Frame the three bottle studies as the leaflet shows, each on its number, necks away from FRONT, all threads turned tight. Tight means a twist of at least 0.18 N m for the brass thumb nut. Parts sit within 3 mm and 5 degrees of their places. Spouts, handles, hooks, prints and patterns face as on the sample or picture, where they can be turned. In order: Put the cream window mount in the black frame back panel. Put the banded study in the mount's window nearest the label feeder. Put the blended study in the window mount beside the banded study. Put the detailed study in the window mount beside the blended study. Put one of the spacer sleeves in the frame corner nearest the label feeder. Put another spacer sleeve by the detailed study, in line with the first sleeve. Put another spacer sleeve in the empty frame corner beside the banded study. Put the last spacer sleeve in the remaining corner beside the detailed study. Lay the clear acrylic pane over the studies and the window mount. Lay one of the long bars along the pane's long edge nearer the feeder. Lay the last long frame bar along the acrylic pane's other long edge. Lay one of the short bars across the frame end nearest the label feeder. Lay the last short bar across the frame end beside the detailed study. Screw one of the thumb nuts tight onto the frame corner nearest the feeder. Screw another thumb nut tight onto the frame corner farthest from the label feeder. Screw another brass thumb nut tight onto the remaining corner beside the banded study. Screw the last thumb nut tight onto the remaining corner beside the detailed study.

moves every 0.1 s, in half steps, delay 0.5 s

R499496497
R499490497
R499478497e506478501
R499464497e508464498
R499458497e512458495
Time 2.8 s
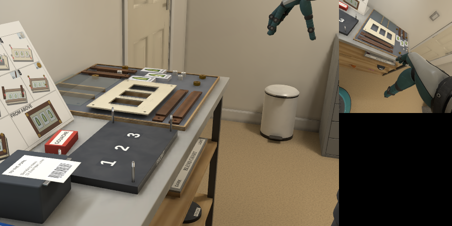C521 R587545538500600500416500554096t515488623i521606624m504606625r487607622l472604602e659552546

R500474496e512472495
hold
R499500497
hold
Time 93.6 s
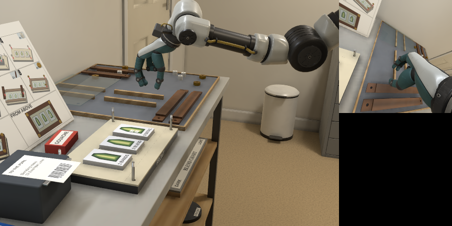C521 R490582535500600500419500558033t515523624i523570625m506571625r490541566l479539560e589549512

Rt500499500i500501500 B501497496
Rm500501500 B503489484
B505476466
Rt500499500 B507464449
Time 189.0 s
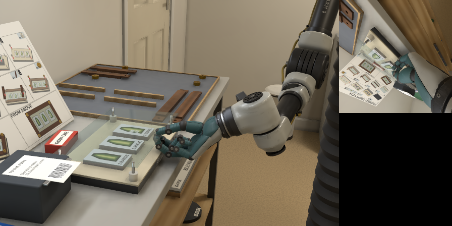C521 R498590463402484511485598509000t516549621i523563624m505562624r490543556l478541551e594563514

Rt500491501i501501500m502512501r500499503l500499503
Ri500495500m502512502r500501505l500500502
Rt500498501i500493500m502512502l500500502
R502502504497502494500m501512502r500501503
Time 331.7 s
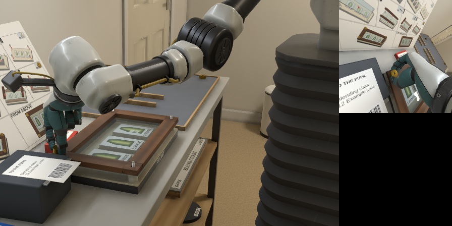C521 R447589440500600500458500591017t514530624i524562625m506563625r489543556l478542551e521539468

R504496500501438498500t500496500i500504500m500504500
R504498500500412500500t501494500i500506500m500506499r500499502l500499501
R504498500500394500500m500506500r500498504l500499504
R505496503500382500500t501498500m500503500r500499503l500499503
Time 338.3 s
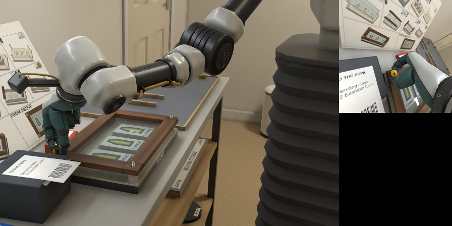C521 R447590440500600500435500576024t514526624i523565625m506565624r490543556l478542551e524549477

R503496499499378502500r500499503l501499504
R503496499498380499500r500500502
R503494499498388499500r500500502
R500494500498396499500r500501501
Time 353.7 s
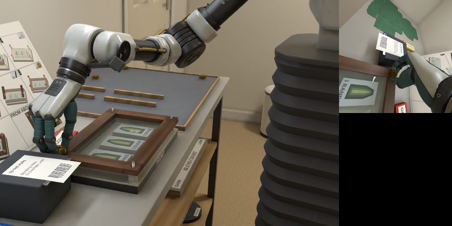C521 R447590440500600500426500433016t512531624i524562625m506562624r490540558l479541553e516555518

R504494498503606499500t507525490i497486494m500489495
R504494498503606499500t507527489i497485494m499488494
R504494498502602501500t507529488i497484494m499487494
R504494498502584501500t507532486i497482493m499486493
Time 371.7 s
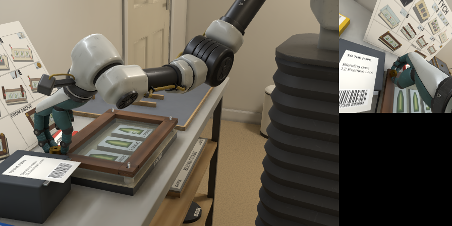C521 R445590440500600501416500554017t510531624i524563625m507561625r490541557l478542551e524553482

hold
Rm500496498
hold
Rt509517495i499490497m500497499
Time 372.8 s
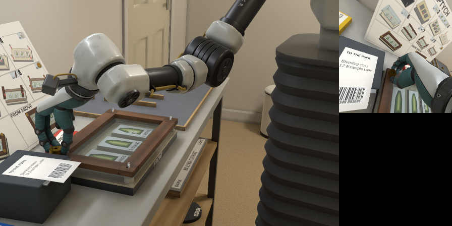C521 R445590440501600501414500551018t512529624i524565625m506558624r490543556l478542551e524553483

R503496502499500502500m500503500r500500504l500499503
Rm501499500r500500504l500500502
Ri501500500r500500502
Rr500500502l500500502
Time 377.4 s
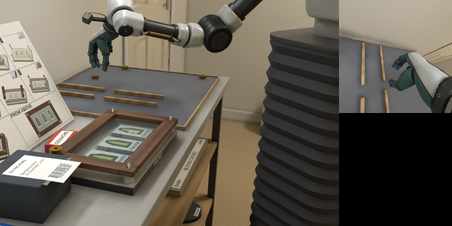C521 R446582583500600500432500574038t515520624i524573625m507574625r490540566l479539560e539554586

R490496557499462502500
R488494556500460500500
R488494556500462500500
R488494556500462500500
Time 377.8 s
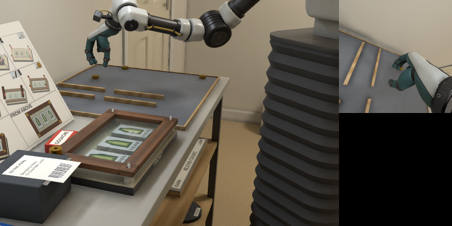C521 R443582594500600500415500553038t515520624i524573625m507574625r490540566l479539560e541551603

R488496556500462500500
R489494554499462502500
R490496548499468502500
R494494538499476502500
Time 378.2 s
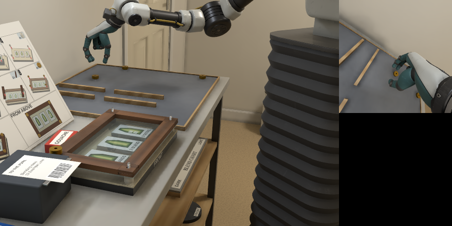C521 R440582605500600500404500528038t515520624i524573625m507574625r490540566l479539560e543543618

R498496520500486500500
hold
hold
hold
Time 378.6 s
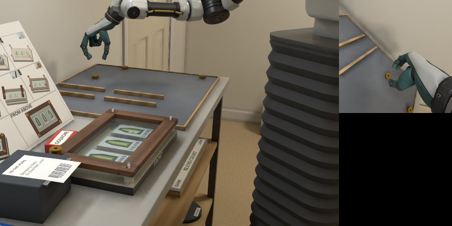C521 R437582617500600500400500500038t515520624i524573625m507574625r490540566l479539560e542534627

hold
hold
hold
R501512494
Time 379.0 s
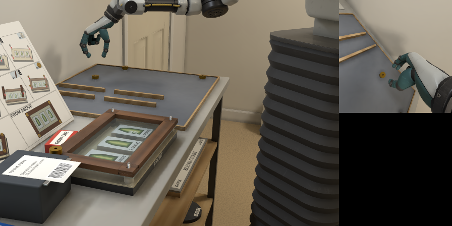C521 R437582620500600500400500494038t515520624i524573625m507574625r490540566l479539560e542533628

R500532488
R500554484499500502500
R498564483
R500560488
R501550494
R504536498
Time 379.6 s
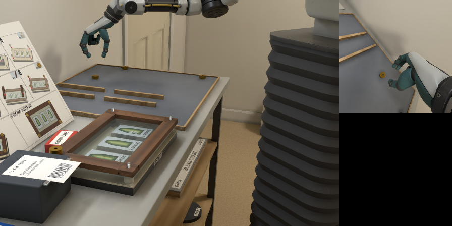C521 R436584619500600500400500494038t515520624i524573625m507574625r490540566l479539560e542535626

R504528498
R503514499
hold
hold
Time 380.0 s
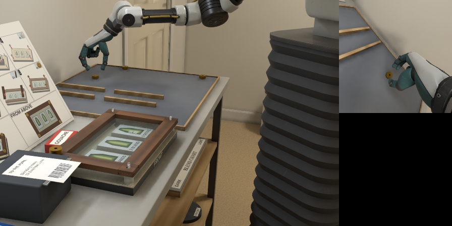C521 R436596617500600499400500494038t515520624i524573625m507574625r490540566l479539560e541541619

hold
hold
hold
hold
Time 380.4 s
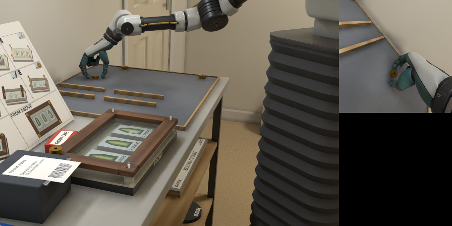C521 R436601617499600500400499494038t515520624i524573625m507574625r490540566l479539560e540542616

R503496499502502501500t500504500i500496500m500496500
R502496501
Rt500504500i500496500m500496500
Rt500504500i500496500m500496500
Rt500504500i500496500m500496500
Rt500504500i500496500m500496500
Rt500504500i500496500m500496500
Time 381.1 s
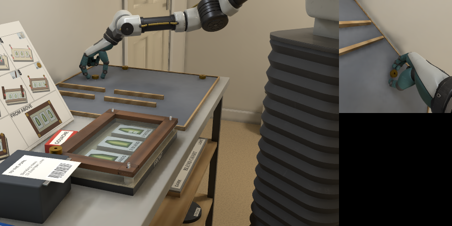C521 R436601617499600500400499495033t515522624i524570625m507571625r490540566l479539560e541543616

Rt500504500i500496500m500496500
Rt500505500i500495500m500496500
Rt499500500i500495500m499500500
Rt500504499i499499500m499499500
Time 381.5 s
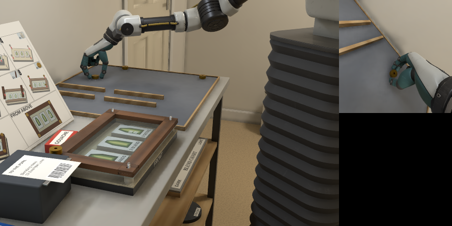C521 R436601617499600500400499495025t515526624i524565625m507566625r490540566l479539560e540543616

Rt500508498i499498499m500497499r500501498l500501498
Rt501510498m500497499r500500497l500500497
Rt501508498m500498499r500500497
Rt501508498i499497499m500497499r500500497l501500497
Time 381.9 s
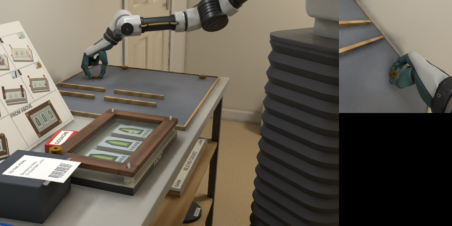C521 R436601617499600500400499495020t515527625i525561626m506563625r490540566l479539560e540543616

Rt501508498i499496499r500500497
Rr500500497l501501498
Rm500496498r500500497l500500498
R504484498l500500498
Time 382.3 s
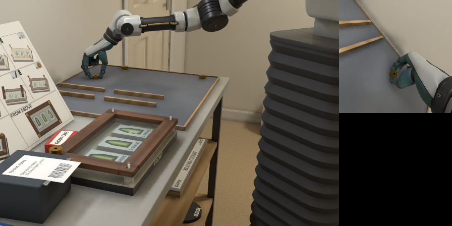C521 R436601617499600500400499495019t515529624i524562626m506563625r490540563l479539557e540543616

R504464498r500501497l500500498
R501436498
R503414499
R505410491500494500500t500509498r499501499l500501499
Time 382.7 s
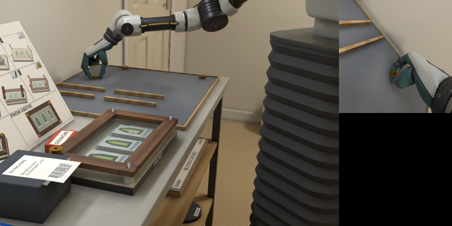C521 R436601617499600500400499495019t515529624i524562626m506563625r491540560l479540554e541543616

R510424476500486500500i499495498
R514452457500476500500r499501499
R517474443500466500500r500501499l500501499
R520490435500460500500
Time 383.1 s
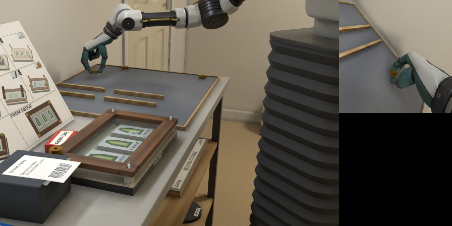C521 R436589617499600500400499495019t516529624i524562626m506563625r491541557l479540552e541539621

R520494431498460499500
R520496431498460499500
R520494431500458500500
R522496432500458500500
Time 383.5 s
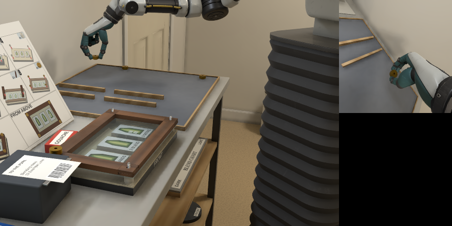C521 R438581610499600501402499480018t515529624i524562625m506563625r490542556l478541551e542534626

R522496432500460500500
R522496432498460499500
R520496431498460499500
R519494432500460500500
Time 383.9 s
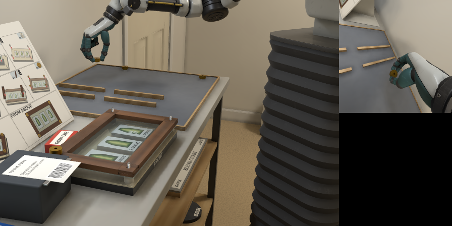C521 R441581597499600500411499454018t515529624i524562625m506563625r490542556l478542551e541536624

R520496431500460500500
R522496432500458500500
R521496433500458500500
R521496433500460500500t502510497r500501500
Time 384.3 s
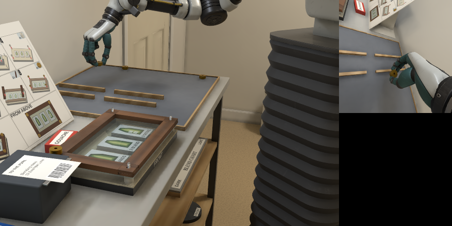C521 R445581582499600500429499429018t515529624i524562625m506563625r490542556l478542551e540539619

R520496431500460500500
R521496433500460500500
R521496433500460500500
R521496433500460500500
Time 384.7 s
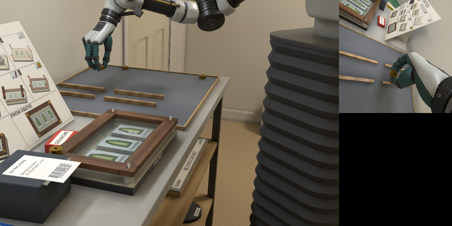C521 R448581570499600500449499414018t515529624i524562625m506563625r490542556l478542551e536542610

R522494432500460500500
R521494433500460500500t500506498i500496499m499497499
R521494433500460500500
R521496433500460500500
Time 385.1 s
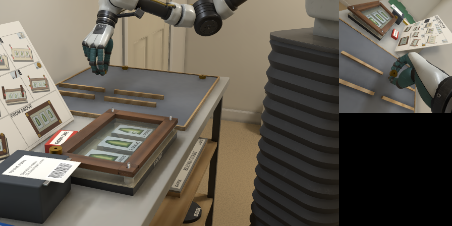C521 R452581557499600500474499403018t516529624i524562625m506563625r490543556l478542551e533544598

R522496432500460500500t500507499i499497499
R520496438501464498500
R516494449500470500500
R513494466500478500500
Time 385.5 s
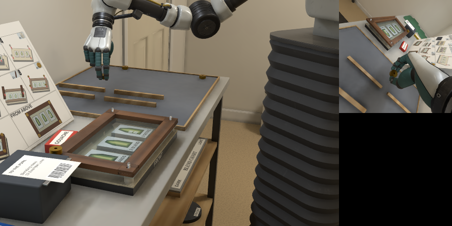C521 R456581542499600499505499400019t516529624i524562625m505563625r490543556l478542551e529543585

hold
hold
hold
hold
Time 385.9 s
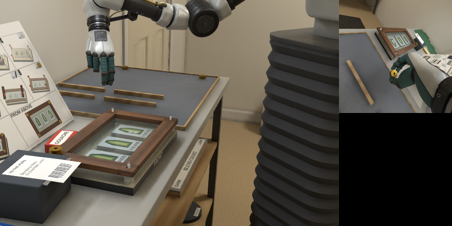C521 R459581531500600499528499404019t515529624i524562625m505563625r490543556l478542551e526539571

hold
Rt500508498i499495499m501496499 B496506504
B490515510
Rt500509498 B482526517
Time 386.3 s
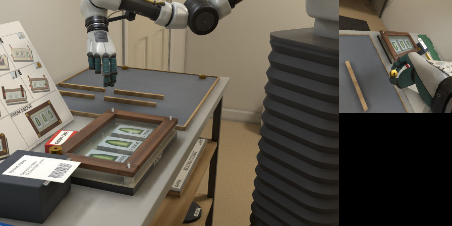C521 R459581530500600499531499405019t515529624i524562625m505563625r490543556l478542551e526538569

B476535522
B471542527
B469545529
B469545530
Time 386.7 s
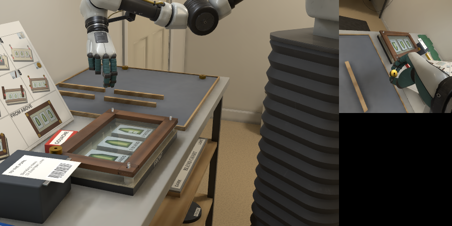C521 R461581528501600499532499405018t515529624i524562625m506563625r490543556l478542551e528538567

B472541527
B475536523
B481527517
B489516511
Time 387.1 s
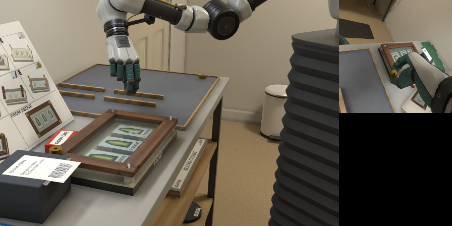C521 R482580508500600499539499408018t515529624i524562625m506563625r490543556l478542551e545539554

hold
hold
hold
hold
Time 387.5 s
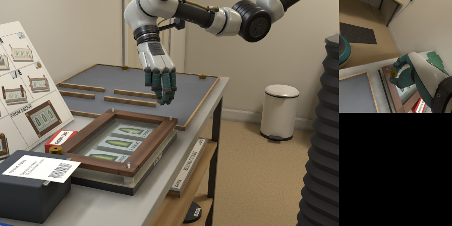C521 R502580493500600500545500410018t515529624i524562625m506563625r490543556l478542551e561538542

hold
hold
hold
hold
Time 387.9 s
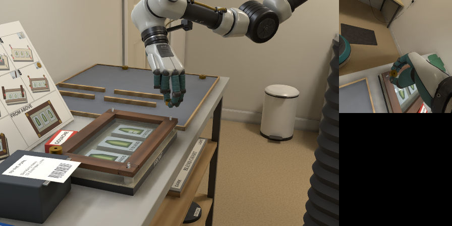C521 R502581492500600499545499411018t515529624i524562625m506563625r490543556l478542551e562538541

hold
hold
hold
hold
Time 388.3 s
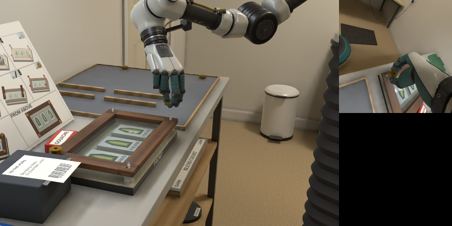C521 R503580491500600499545499411018t515529624i524562625m506563625r490543556l478542551e562538541

hold
R504496500t502509498
R504500500
R508512502
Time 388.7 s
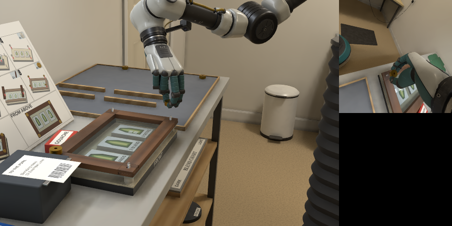C521 R503581491500600499545499411018t515529624i524562625m506563625r490543556l478542551e562538541

R510524503502498501500
R508528502
R506522501
R504510500
hold
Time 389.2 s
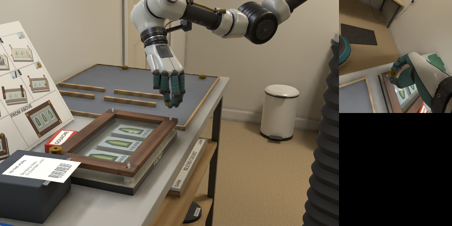C521 R504583492500600499545499411018t516529624i524562625m506563625r490543556l478542551e563539541

hold
Rt500508498i500496499
hold
hold
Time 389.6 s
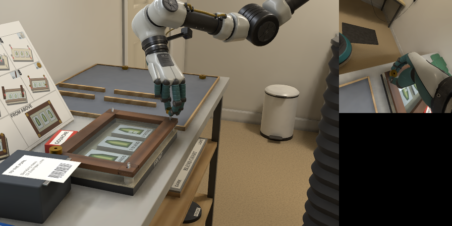C521 R504587492500600500546500411018t516529624i524562625m506563625r490543556l478542551e564540541

hold
hold
R503500499
R501506498
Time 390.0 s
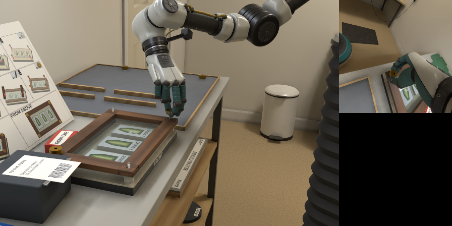C521 R504587492500600500546500411018t516529624i524562625m506563625r490543556l478542551e564540540

R501510498
R503510499
hold
Rt500509498
Rt501510497i499495498m499495498
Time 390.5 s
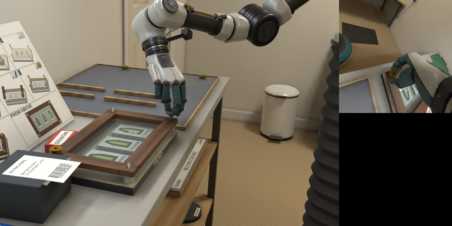C521 R504588492500600500546500411018t516529624i525562625m506563625r490543556l478542551e563540540

Rt501511497
hold
hold
hold
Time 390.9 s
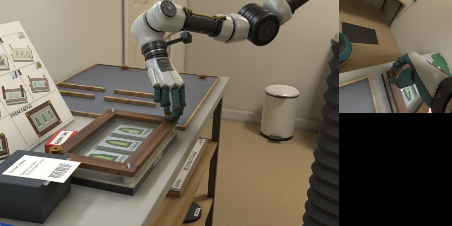C521 R504589492500600500546500411018t516529624i524562625m506562625r490543556l478542551e563539540

R503498499500504500500
R502498501500510500500
R502498501500536500500
R502498501500564500500
R504498500500588500500
R504498500500602500500
R504498500500610500500
R503498499499616502500
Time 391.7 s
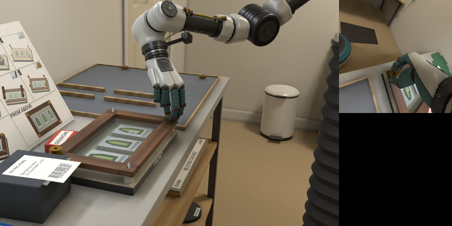C521 R504589492500600500542500409017t516530624i525562625m505562624r490543556l478542551e565542542

R503498499499618502500
R503498499499622502500
R503498499500624500500
R503498499502624501500
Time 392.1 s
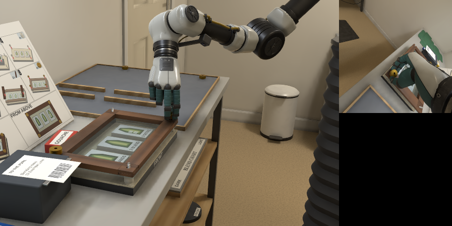C521 R504589492500600501484501401017t515530624i525562625m505562625r490543556l478542551e576556552

R503498499502624501500
R503498499502624501500
R503498499502624501500
R503496499503624499500
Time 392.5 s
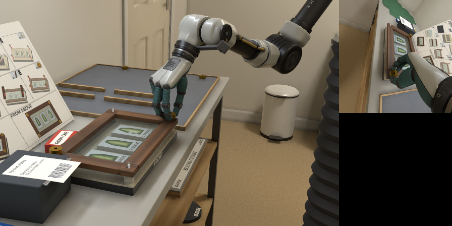C521 R504589492500600499418500443017t515530624i525562625m505562625r490543556l478542551e590564544

R503496499503620499500
R503496499502610501500
R503496499502594501500
R502496501500558500500
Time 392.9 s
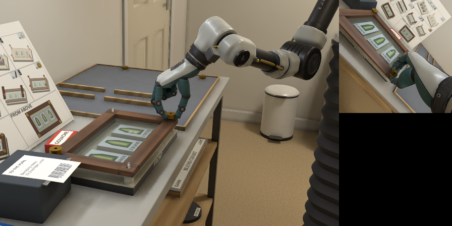C521 R504589492500600499402501521017t515530624i525562625m505562625r490543556l478542551e593560527

Rt503510498i498494499
R503496502500504500500
hold
Rt503510497
